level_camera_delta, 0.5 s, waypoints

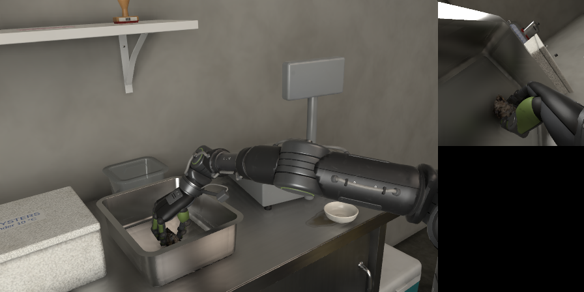R -145 541 853, -6 99 13, -92 0 -40, 27, tips 16 28 113, 25 73 114, 7 69 115, -11 66 111, -27 65 99. Camera 564, -1 34 94, 100 4 0

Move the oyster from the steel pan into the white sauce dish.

R509460501500506500485t501512497i500497500m500494498r500500500l499502500
